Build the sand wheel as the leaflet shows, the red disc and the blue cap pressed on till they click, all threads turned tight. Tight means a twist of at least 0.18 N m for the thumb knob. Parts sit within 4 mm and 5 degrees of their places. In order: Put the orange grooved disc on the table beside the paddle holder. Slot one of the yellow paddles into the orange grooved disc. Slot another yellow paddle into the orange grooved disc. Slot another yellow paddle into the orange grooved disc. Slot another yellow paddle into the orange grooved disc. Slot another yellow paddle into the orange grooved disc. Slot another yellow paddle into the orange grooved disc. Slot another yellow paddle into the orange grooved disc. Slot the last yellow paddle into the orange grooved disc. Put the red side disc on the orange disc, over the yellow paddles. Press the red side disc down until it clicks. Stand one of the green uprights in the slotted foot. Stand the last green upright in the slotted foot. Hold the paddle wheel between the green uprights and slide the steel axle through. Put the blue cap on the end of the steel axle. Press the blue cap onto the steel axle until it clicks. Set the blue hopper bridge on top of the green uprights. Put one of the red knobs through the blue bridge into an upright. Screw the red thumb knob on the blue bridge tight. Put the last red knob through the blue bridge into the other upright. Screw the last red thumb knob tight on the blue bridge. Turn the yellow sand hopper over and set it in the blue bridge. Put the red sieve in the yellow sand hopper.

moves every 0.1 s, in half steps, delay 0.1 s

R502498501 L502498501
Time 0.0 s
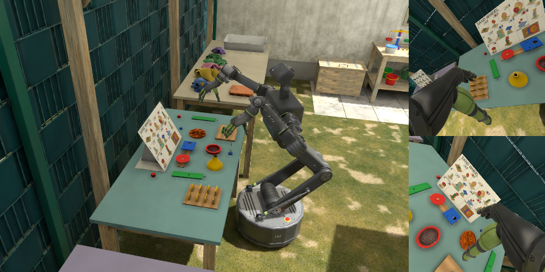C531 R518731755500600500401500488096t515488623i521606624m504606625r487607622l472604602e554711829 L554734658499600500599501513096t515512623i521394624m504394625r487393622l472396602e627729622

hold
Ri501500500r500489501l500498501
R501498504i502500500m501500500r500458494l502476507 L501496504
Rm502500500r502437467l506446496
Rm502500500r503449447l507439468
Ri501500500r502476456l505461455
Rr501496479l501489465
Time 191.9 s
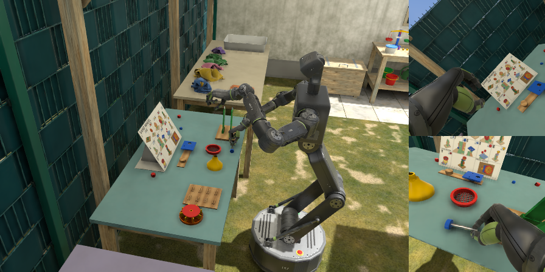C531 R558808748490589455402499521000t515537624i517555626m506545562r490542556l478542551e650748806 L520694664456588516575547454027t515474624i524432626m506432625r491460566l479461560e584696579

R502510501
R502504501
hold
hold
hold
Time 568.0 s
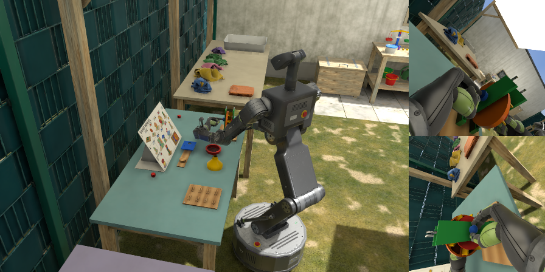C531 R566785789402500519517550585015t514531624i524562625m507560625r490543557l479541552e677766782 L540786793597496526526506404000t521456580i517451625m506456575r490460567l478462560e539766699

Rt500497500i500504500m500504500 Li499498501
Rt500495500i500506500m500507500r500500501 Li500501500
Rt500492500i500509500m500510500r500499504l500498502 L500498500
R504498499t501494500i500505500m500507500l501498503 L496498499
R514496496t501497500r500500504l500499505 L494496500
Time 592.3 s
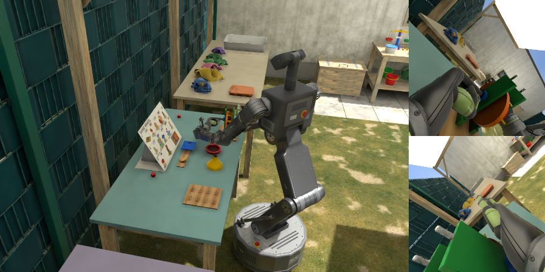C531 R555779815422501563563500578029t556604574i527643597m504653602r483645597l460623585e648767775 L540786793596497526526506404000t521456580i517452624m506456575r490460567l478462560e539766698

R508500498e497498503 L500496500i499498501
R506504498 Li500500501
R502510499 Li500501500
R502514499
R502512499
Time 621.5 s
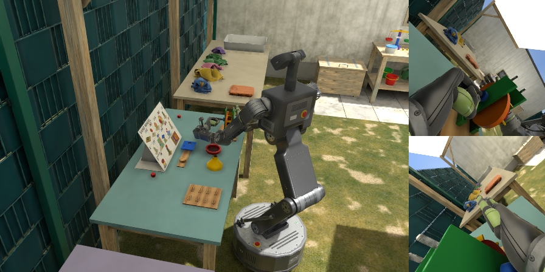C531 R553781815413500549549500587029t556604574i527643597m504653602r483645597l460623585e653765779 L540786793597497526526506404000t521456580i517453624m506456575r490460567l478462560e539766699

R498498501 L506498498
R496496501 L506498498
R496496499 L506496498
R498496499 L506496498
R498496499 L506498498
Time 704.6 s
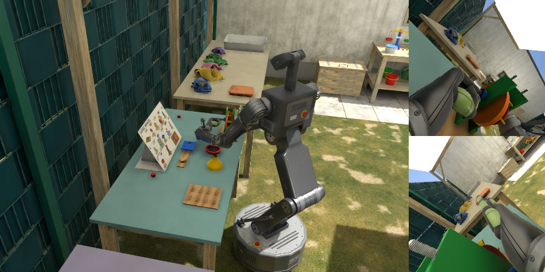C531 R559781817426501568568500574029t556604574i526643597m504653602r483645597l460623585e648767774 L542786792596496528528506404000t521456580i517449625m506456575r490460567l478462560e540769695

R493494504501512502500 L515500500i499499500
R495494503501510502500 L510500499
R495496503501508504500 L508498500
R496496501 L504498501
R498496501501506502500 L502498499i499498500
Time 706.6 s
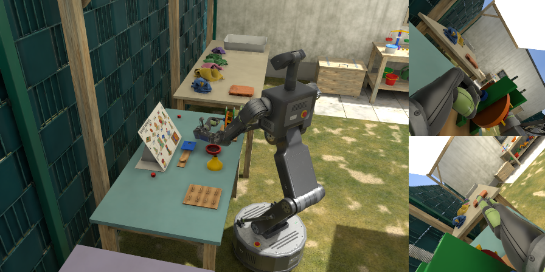C531 R561781818430500572572501570029t556604574i526643597m504653602r483645597l460623585e647767774 L540786793597497526526506404000t521456580i517452624m506456575r490460567l478462560e539767698

hold
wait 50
L504498499
hold
L506498498
R500498500501502502500 L505498497
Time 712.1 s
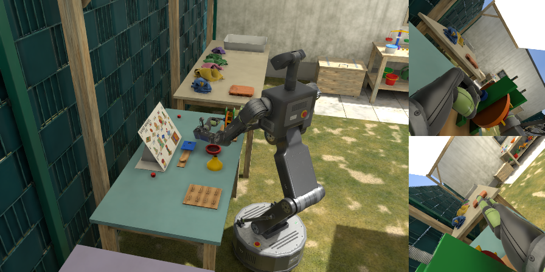C531 R561781818431500572572501569029t556604574i526643597m504653602r483645597l460623585e647767773 L541786793597497526526506404000t521456580i517452624m506456575r490460567l478462560e539767698

L505498497i500499500
R500496500 L506498498
L508498498i500501500
R500496500500502500500 L510498497i499497501
Li500502500
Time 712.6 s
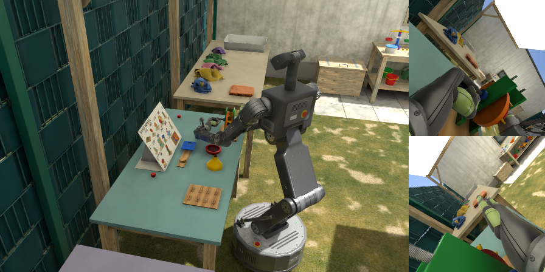C531 R561781819431500572572501569029t556604574i526643597m504653602r483645597l460623585e647767773 L541786792597497526526506404000t521456580i517450625m506456575r490460567l478462560e539767697

R498496501 L510498499i501503499
hold
R499496502500504500500 L510500499i501504499
hold
hold
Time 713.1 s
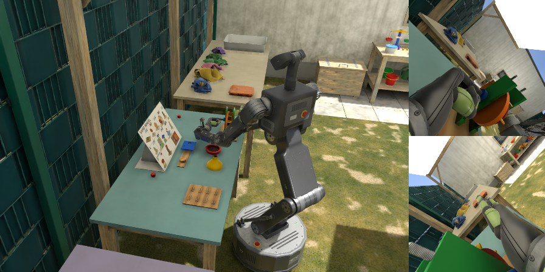C531 R561781818431500572572500569029t556604574i526643597m504653602r483645597l460623585e647767773 L541786792596497526526506404000t521456580i517450625m506456575r490460567l478462560e540767696

Li500504499
hold
hold
hold
hold
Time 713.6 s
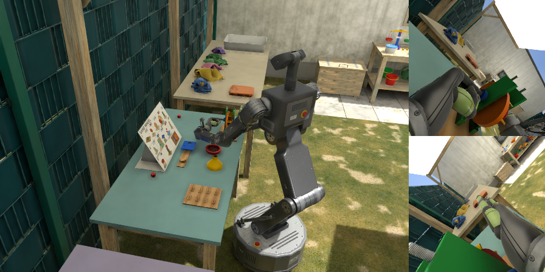C531 R561781818430500572572500570029t556604574i526643597m504653602r483645597l460623585e647767773 L541786792596497526526506404000t521456580i517451625m506456575r490460567l478462560e540767696

Li500504499
hold
hold
hold
hold
L510498497
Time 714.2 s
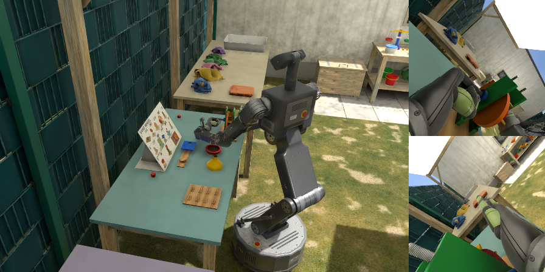C531 R561781819430500572572500570029t556604574i526643597m504653602r483645597l460623585e647767773 L541786792596497526526506404000t521456580i517453624m506456575r490460567l478462560e540767696

Li500502499
hold
Li500501500
Li500502499
hold
Li499500500
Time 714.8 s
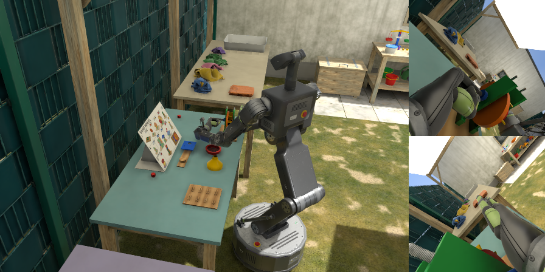C531 R561781818430500572572500570029t556604574i526643597m504653602r483645597l460623585e647767773 L541786792596497526526506404000t521456580i517454624m506456575r490460567l478462560e540768696

Li500501500
Li499500500
Li500501500
hold
hold
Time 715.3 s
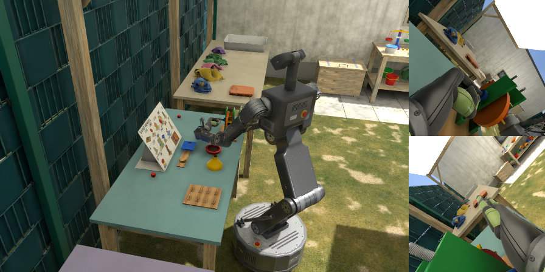C531 R561781818430500572572500570029t556604574i526643597m504653602r483645597l460623585e647767773 L541786792596497526526506404000t521456580i517452624m506456575r490460567l478462560e540768696

hold
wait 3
R500496500 L508498500i499500500
hold
L506498500
R502498501 L504498499i500501500
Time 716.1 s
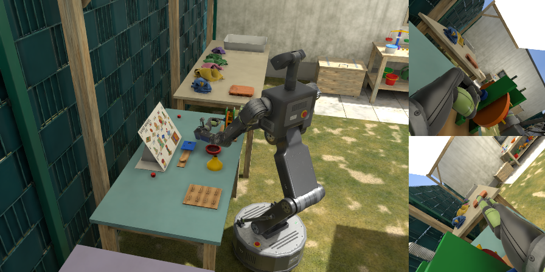C531 R561781818431500572572500569029t556604574i526643597m504653602r483645597l460623585e647767773 L541786792596497526526506404000t521456580i517452625m506456575r490460567l478462560e540767696

hold
L502496499
R502498499
hold
R504498499 L502498499
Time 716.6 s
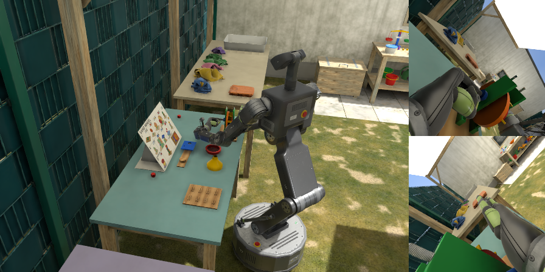C531 R561781819432500573573501568029t556604574i526643597m504653602r483645597l460623585e647767773 L541786792597497526526506404000t521456580i517452625m506456575r490460567l478462560e539767697

L500498500
R508498500 L498496501
R512498497 L492496502
R519498493 L486498504
R522498488 L485498504i500499500
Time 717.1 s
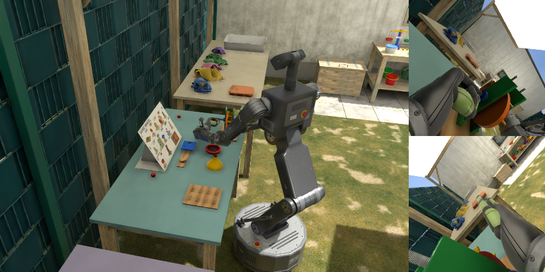C531 R562781818432500573573501568029t556604574i526643597m504653602r483645597l460623585e648768773 L540786792597497526526506404000t521456580i517453624m506456575r490460567l478462560e539766698

R517500473501496502500 L486496502
R507500457501492504500e509506494 L492496500
R494500438502490506500e498508486 L496496499i500501500
R484502426502488506500e492512477 Li500502499
R486504423498486507500e498514476 Li500501500
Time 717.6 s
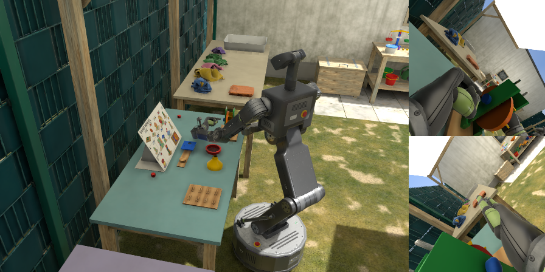C531 R564781809429498570570502571029t556604574i527643597m504653602r483645597l460623585e651770771 L536786793597497526526506404000t521456580i517452624m506456575r490460567l478462560e537763701

R494502431494482508500e510510485 Li500499500
R509504448484474510500 L504498499i500499500
R524504467475468513500
R536506478466464513500
R541506483464462514500
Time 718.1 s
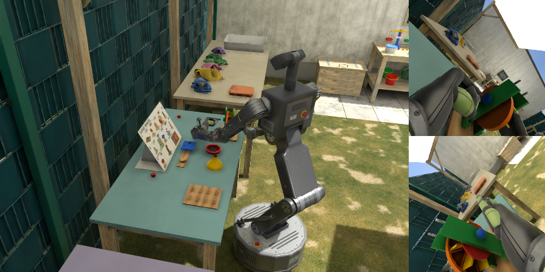C531 R563783792416498554553516583029t556604574i526643597m504653602r483645597l460623585e659773770 L536786793597497526526506404000t521456580i518455624m506456575r490460567l478462560e537763701

R539506483464462514500e590476544
R535504484468464513500
R526502489476472511500
R519502493483482507500
hold
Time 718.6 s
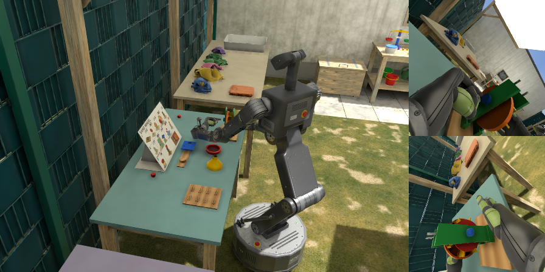C531 R572785787403500524521547586029t556604574i526643597m504653602r483645597l460623585e681767779 L536786793597497526526506404000t521456580i518455624m506456575r490460567l478462560e537763701

hold
hold
hold
hold
Rt510492505i500496506m500498503r500499502
Rt522467521i499485516m501487512r500481515l500492508
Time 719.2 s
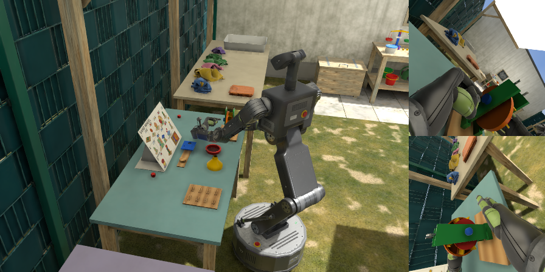C531 R573785787402500521518550585029t556604574i526643597m504653602r483645597l460623585e683766780 L536786793597497526526506404000t521456580i518455624m506456575r490460567l478462560e537763701

Rt514437539i498476521m502474519r504429520l506459520
Rt480415545i498469521m502461519r507401486l515425502
Rt442414530i498477513m501466511r507421451l517429471
Rt446446513r504465450l506457460
Rt466470499l506489471
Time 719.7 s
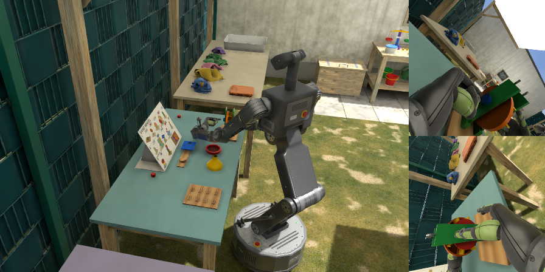C531 R573785787402500521518550585088t538506626i524608623m506610625r490541579l473542580e683766780 L536786793597497526526506404000t521456580i518455624m506456575r490460567l478462560e537763701

Rr500500494l504499492
Rt495504499i500492501m500493500l501500495
Rt497511500i500485501m500487500
R499498498t498514500i500486500m500487500
R496498499t499512500i500488500m500487500
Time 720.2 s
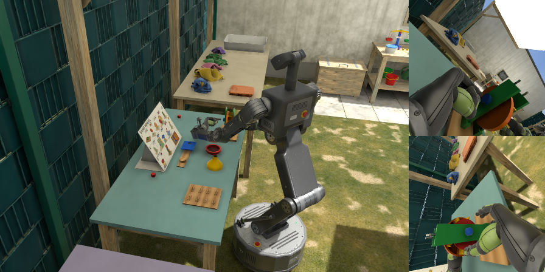C531 R573785787402500521518550585082t515499624i523594625m506597625r490540566l478539560e683766780 L536786793597497526526506404000t521456580i518455624m506456575r490460567l478462560e537763701

R492498502t500514500i500488500m500487500
R492498502500498500500t500513500i500487500m500488500
R492498500t500512500i500488500m500488500
R492498500t500510500i500489500m500488500
R492496500t500508500i500495500m500490500
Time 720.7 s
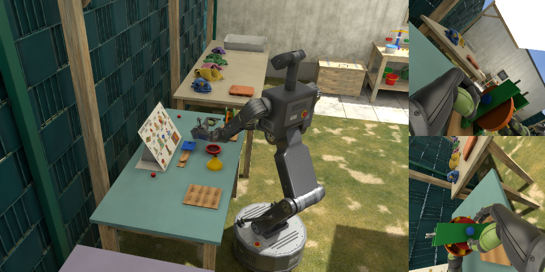C531 R570785787402500520517550585044t515517624i523576625m506578625r490540566l478539560e682766780 L536786793597497526526506404000t521456580i518455624m506456575r490460567l478462560e537763701

Rt500502500i500496500m500495500
R498498501t500502500m500498500
Rt501504499i500496499m500498499r500500499l501501499
Rt500502500i500499500m500499500r500501500
Rt501508498i500496499m500496499r500500499
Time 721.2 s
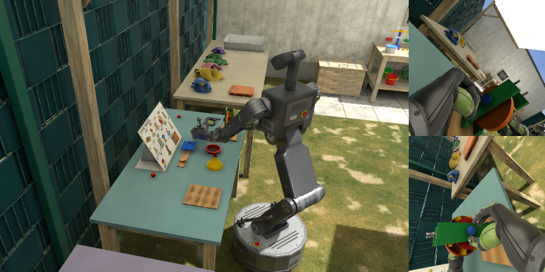C531 R569785787402500520517550585030t515524624i523569625m506570625r490540566l479539560e680766780 L536786793597497526526506404000t521456580i518455624m506456575r490460567l478462560e537763701

R499498498t500498501i500502501m500501501r500500501
R496498499t500498501m500501501
R490498501i500502501
R486498502
R486498502
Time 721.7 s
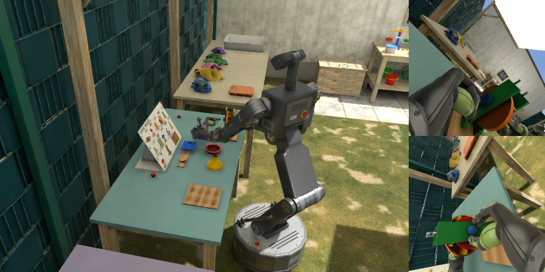C531 R567785788402500520517550585031t515524625i523570626m506570626r490540567l479540559e679767780 L536786793597497526526506404000t521456580i518455624m506456575r490460567l478462560e537763701

R492498502
hold
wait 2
Rt500507500i500494500m500494500
hold
Rt500506500i500493500m500494500
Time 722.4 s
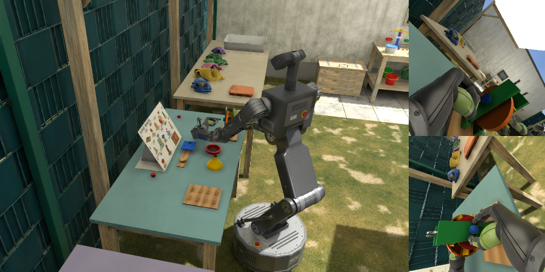C531 R566785788402500520517550585029t515525625i523569626m506569626r490540567l479540559e677767780 L536786793597497526526506404000t521456580i518455624m506456575r490460567l478462560e537763701

Rt500505500i500493500m500494500
Rt500505500i500494500m500494500
Rt500500499i500498499m500494499
Rt500504499i500496499m500499499r500500499
Rt501509497i499495498m500498498r500500498l500500499
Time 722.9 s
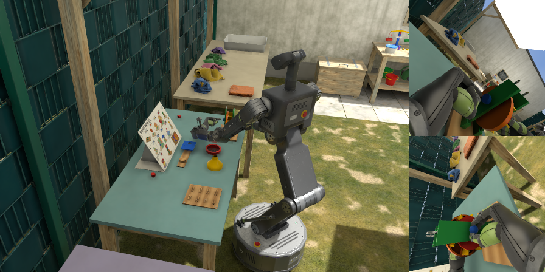C531 R566785788402500520517550585016t515530625i524561626m506560626r490540567l479540559e677767780 L536786793597497526526506404000t521456580i518455624m506456575r490460567l478462560e537763701

Rt501509498m500499499r500500497l500500497
Ri499496499r500500497
Rr500500497
Rm500498499r500500497l500500498
hold
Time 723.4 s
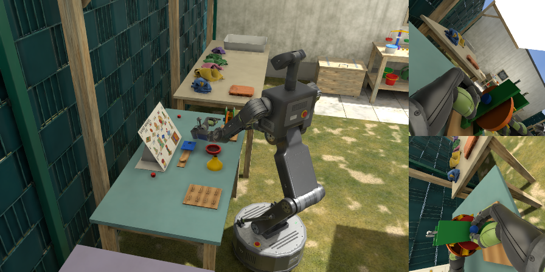C531 R566785788402500520517550585015t515531624i524561626m506561625r490540563l479540556e677767780 L536786793597497526526506404000t521456580i518455624m506456575r490460567l478462560e537763701

Ri499495498m500497499r500501498l500501498
hold
Rr500501499
Rr500501499l500500499
Rt502508498r500501498
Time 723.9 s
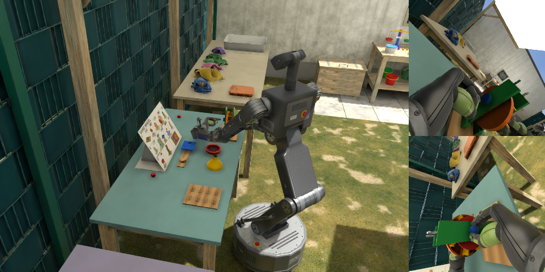C531 R566785788402500520517550585014t515531624i524561626m506560625r490541560l478541554e677767780 L536786793597497526526506404000t521456580i518455624m506456575r490460567l478462560e537763701

R503498497i499495499
R505498497
R506498498
R506498498t501508498i499494498
Rl500501499
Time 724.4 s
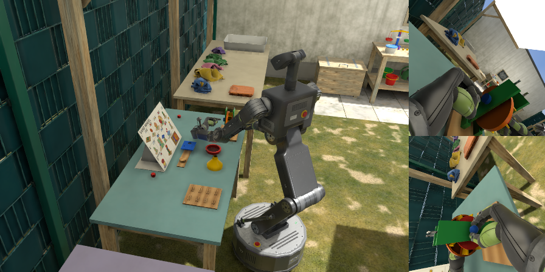C531 R566785788402500520517550585014t515531624i524561626m506560625r490542558l478540553e678767780 L536786793597497526526506404000t521456580i518455624m506456575r490460567l478462560e537763701

R504498499t501509498
Rr499501499
hold
hold
R504498499 L508498498
R508498498 L512498497
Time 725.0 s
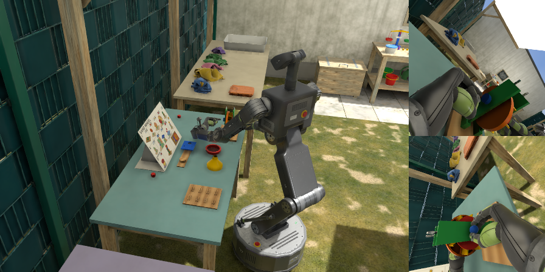C531 R567785788402500520517550585014t515531625i524561626m506560625r490542558l478541552e678767780 L536786793597497526526506404000t521456580i518455624m506456575r490460567l478462560e537763701

R515498496 L514498496
R519498495 L514496496
R519498495 L510496497
R517498495
R508498498e502496506
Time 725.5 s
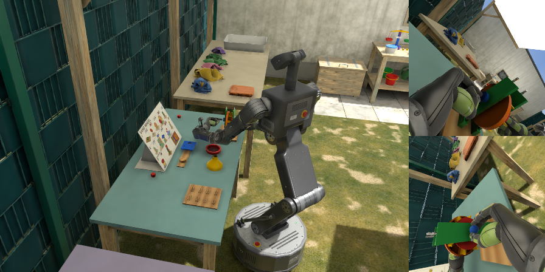C531 R570785787402500520517550585014t515531625i524561626m506560625r490543558l478541552e681766780 L539786793597497526526506404000t521456580i518455624m506456575r490460567l478462560e538765699

R498498499
hold
R498498499
hold
hold
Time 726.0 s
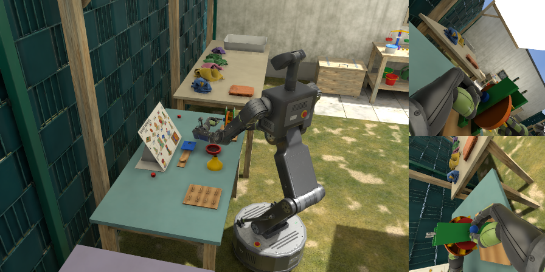C531 R571785787402500520517550585014t515531625i524561626m506560625r490543558l478541552e681766780 L539786793597497526526506404000t521456580i518455624m506456575r490460567l478462560e538766699

R500498500500498500500 L505498497
R498498501499498498500 L509498495
R496496501499498496500 L512498497
R494496500499496496500 L510498497
R496496499499496496500
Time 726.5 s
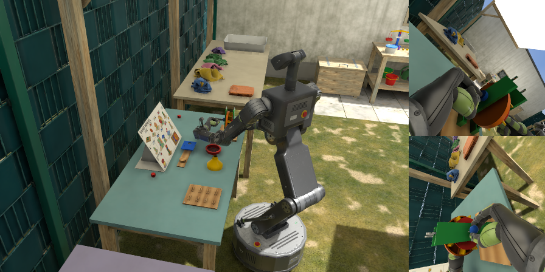C531 R570785787402501519517550585014t515531625i524561626m506560625r490543558l478541552e681766781 L540786792597497526526506404000t521456580i518455624m506456575r490460567l478462560e539767698

R498498501501498496500
hold
hold
hold
R499498498 Li499497501
R498498499t503509498
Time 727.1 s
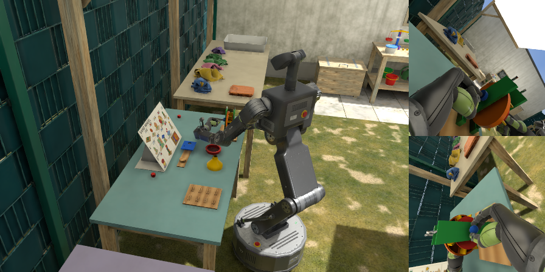C531 R569785787402504517517550585014t515531625i524561626m506560625r490543558l478541552e680765782 L541786792597497526526506404000t521456580i518455624m506456575r490460567l478462560e539767697

R496498501 Li499497501
R494498502 Li499496501
R494496500
R496496499
R496498501 Li500498501
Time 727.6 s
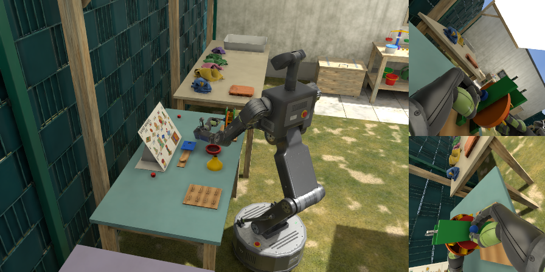C531 R567785788402504517517550585014t516532625i524561626m506560625r490543558l478541552e679765782 L541786792597497526526506404000t521456580i517453624m506456575r490460567l478462560e539767697

hold
R499498498 Li500499500
R499498498
hold
Li500502500
